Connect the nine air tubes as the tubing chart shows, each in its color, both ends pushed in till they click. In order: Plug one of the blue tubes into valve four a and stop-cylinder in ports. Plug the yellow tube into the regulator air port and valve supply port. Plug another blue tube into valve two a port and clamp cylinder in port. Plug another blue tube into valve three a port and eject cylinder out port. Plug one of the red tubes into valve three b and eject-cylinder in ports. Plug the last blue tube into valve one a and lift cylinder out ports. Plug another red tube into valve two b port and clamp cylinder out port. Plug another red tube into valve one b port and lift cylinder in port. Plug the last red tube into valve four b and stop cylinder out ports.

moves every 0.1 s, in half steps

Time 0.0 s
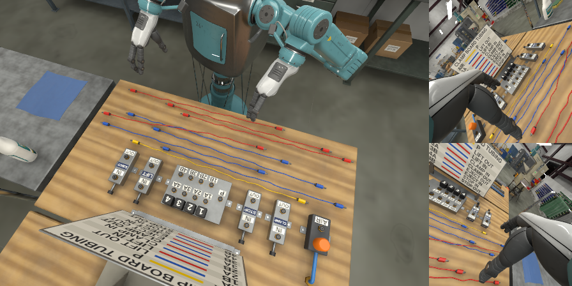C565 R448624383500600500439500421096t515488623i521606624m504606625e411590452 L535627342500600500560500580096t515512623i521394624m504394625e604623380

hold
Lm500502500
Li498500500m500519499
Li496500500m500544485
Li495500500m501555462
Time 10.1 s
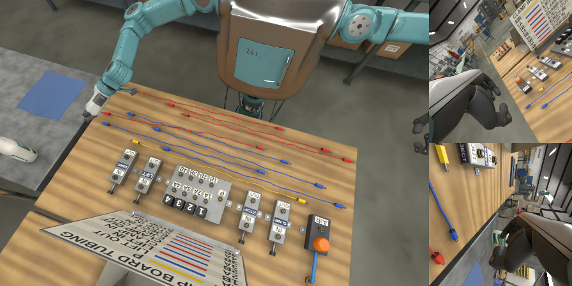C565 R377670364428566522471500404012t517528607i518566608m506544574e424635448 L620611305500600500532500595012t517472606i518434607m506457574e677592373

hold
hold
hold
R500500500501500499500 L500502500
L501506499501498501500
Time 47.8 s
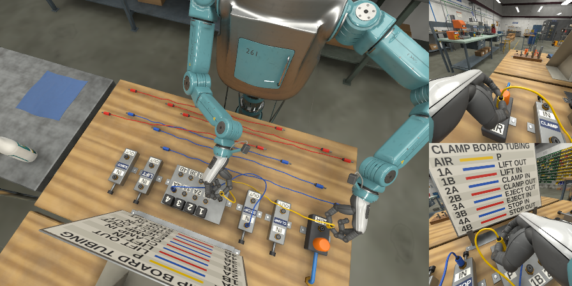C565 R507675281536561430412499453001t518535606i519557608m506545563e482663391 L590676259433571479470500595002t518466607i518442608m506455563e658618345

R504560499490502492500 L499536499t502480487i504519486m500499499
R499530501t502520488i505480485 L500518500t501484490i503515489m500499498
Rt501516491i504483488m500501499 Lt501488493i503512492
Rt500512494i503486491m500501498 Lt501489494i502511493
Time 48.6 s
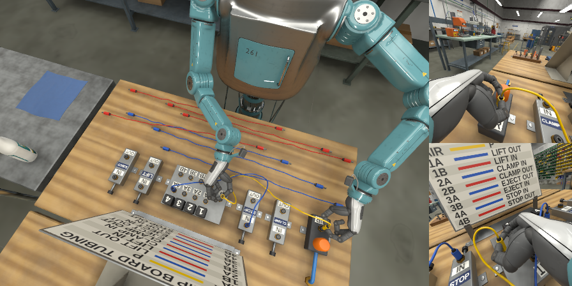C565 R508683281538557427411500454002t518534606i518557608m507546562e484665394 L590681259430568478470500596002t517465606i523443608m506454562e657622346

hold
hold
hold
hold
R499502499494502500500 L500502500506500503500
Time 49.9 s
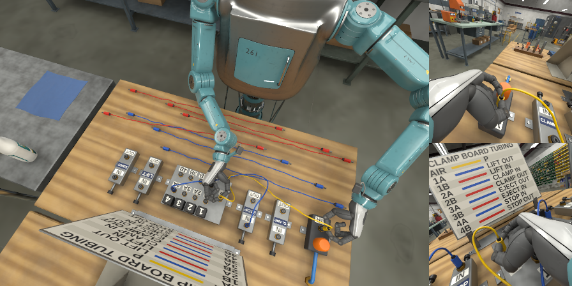C565 R506684280537541417411491455002t518534606i518557608m506545562e485668399 L590681258427567487471486595002t518465606i523443608m506454562e654615342

Lt504490496
hold
hold
hold
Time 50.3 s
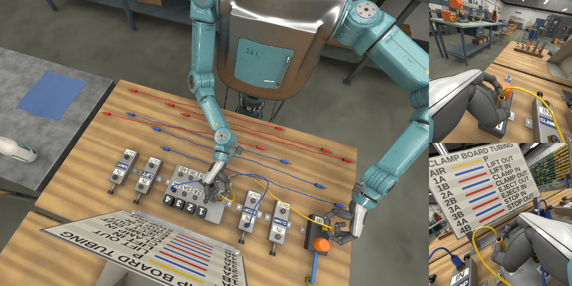C565 R506684280537541417411491455002t518534606i518557608m506545562e485668399 L590681258427567487471486595002t519466606i523443608m506454562e654615341

L501500501
hold
hold
hold
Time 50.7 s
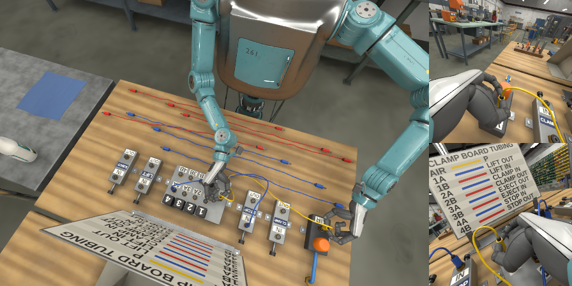C565 R506684280537541417411491455002t518534606i518557608m506545562e485668399 L590681258427567487471486595002t520466606i523443608m506454562e654615342

L500500500496500498500
L500500500492500497500
L503500500489500497500
L503500500489500497500
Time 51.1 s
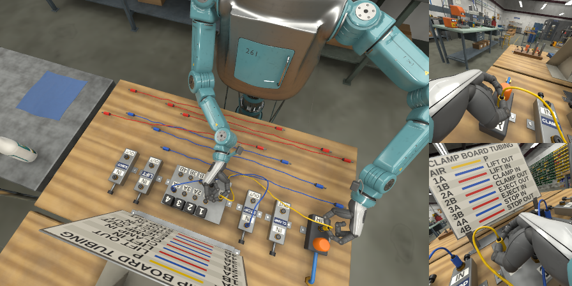C565 R506684280537541417411491455002t518534606i518557608m506545562e485668399 L591681258428568483471492595002t520466606i523443608m506454562e656618343

hold
hold
hold
R499504501 L501504499
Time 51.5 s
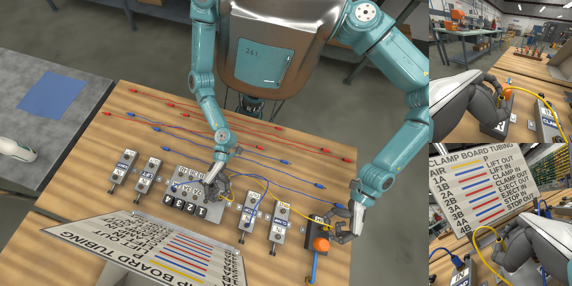C565 R506684280537541417411491455002t518534606i518557608m506545562e485668399 L591681258429568482471494595002t520466606i523443608m506454562e656619344

R500508503 L501510499
R500512503 L500512500
R500512500 L499512501
R500512500 L500512500
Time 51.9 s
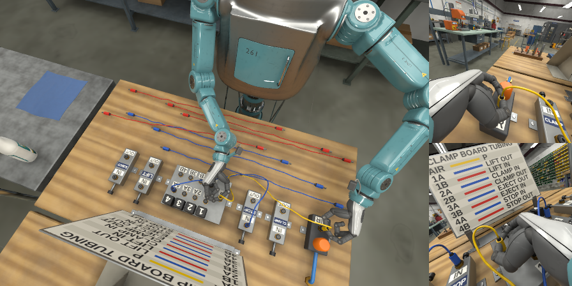C565 R506686280538541417411491455002t518534606i519557608m506545562e486669399 L591684258429568482471494595002t520466607i523443608m506454562e656621344

R500514500t501511495i503488492 L500514500501500499500t503489495i498511493
R499518501t501513494i503486491 L501518501t503487493i499513491
R499520501503500500500t501515492i504484489 L501520501t503484492i500515490
R500518500t501518490i504482487 L500522503501500499500t501482490i503516489
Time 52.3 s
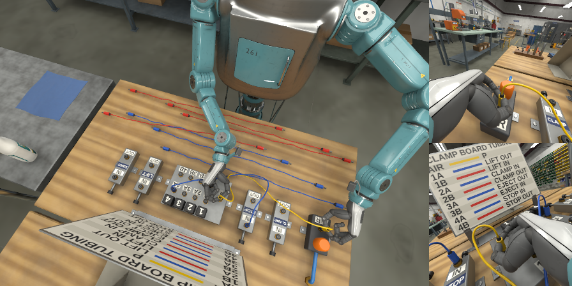C565 R506687280538541417411491455002t518535606i518557607m506545562e486669399 L592685257429568482470495595002t524465606i518442607m506454562e655621344

R499518501t502520489i505480486 L497520506t499481489i504518488
R499518501t502521488i505479484 L495518507503500497500t498480488i505520486
Lt498480488i505522485
hold
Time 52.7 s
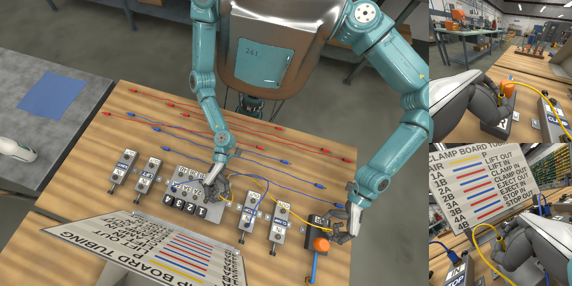C565 R506688280538541417411491455001t519535605i519557607m506545562e486669399 L591686257430569481470495595001t525464606i518441608m506454562e655622344

Li505522484
R500514503
hold
hold
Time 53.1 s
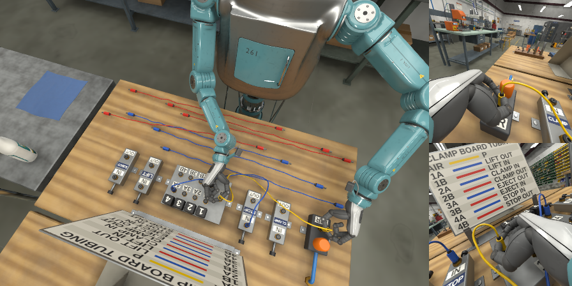C565 R506688280538541417411491455001t519535605i519557607m506545562e486669399 L591686257430569481470495595001t525464606i518441608m506454562e655622344

Lt496480487
hold
hold
L500514506
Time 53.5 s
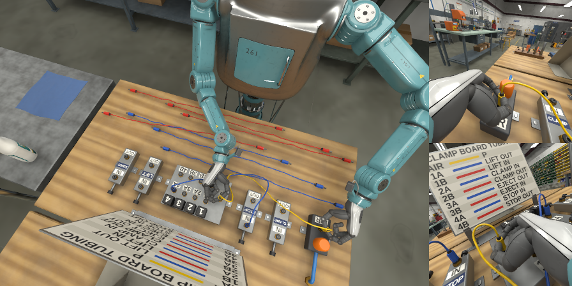C565 R506688280538541417411491455001t519535605i519557607m506545562e486669399 L591686257430569481470495595001t525463606i518441608m506454562e655622344

L501514504500500500500
L501518504501498499500t496480488i505523483
L501524504
hold
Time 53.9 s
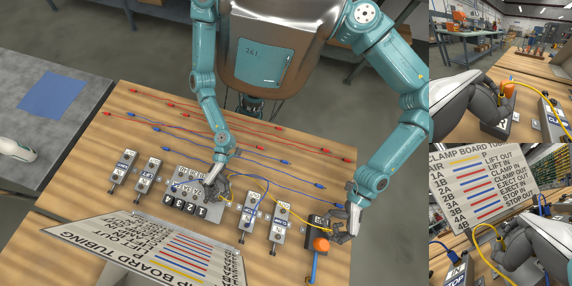C565 R506688280538541417411490455001t519535605i519557608m506545562e486669399 L591686257430568480469496595001t525463606i519441608m506454562e655623344

Rt500520488i505478483
Lt497480486i505522485
hold
hold
R500510503t500516492i504483488 L501516504503500500500t498484490i504518489
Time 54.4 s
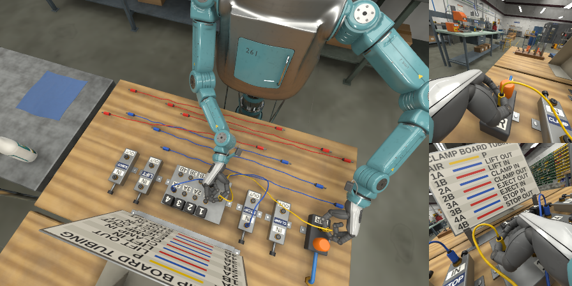C565 R506688280538541417411491455001t519535605i519557608m506545562e486669399 L591686257430568480469496595001t525463605i518441608m506454562e655624344

R499504501500500500500t500506498i501493497 L501508501t498494497i501507497
R500502500t500499500i501500500 L500504500500500500500t500501500i500500501
R500500500501500501500t500498500i500501500e490498498 L500498500t500501500i500499500
R499490499513502502500t500498500i500502499e486492491 L500490500t500502500i500498500
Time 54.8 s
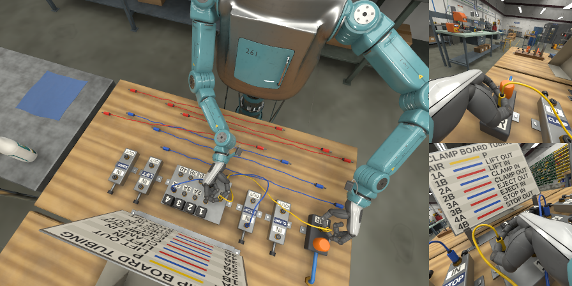C565 R506688280537543418411490455004t519533606i519559608m506545562e486669399 L591685257430568480469497595003t525466606i518440608m506454562e655624345

R499480499522502504500t500497501 L499478499499500501500t500502500i500497499
R507474496528500504500t500495501i499506500m500499502 L493472501t499505501i499494499m500501502
R514478495530500503500t499493500i499506500m500499506 L484476506499500501500t496507502m500502506
R528484499531502501500t499497499m500500507e508470461 L478484517t495504501m500502507
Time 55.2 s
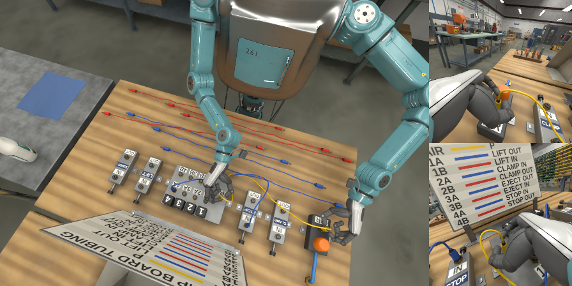C565 R508684280535559428411498455013t519527607i518565607m506544566e485665394 L589680258429567479469497595011t522472607i517434607m506456566e656622345

R535490506530502503500t499500500m500500506e505468461 L477492529497500500500t495502499m500501507
R534496510520500504500t499501500m500500506e504478475 L484498530m500500506
R524504511m500499505e502492490 L490504525t498500499
R510510505e494498497 L495514513t499500500m500500503
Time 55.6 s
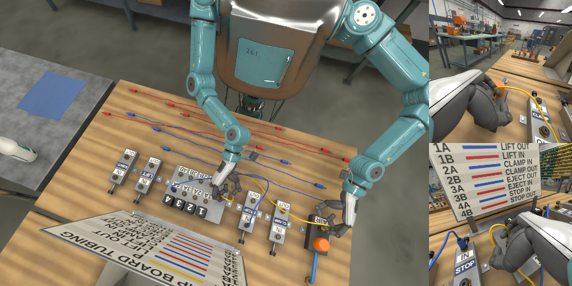C565 R514683282534568435411501455012t517528606i518566607m506543573e486661389 L586680263429567478469499595012t518472606i517433608m506457573e658623348

R497516500e489496497 L500522500
R494520497e489494497 L502524496501500499500
R493526498503502500500i499500501e490494495 L503528497503500497500
R494534497506502497500i499501501e493496495 L503534497506500497500
